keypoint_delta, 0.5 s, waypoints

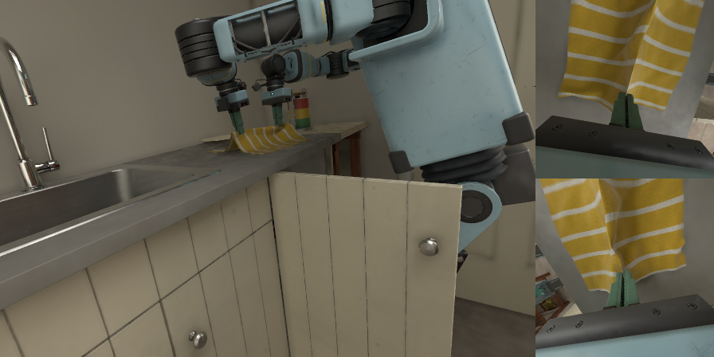R 31 84 1081, -2 99 -11, -73 6 68, 2. L -103 81 936, 13 99 7, 74 -5 -68, 2. Base. Camera 1064, -3 26 96, 99 12 0

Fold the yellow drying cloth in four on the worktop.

R503488498498499502505499496 L503487497498501503504500497 B500500500
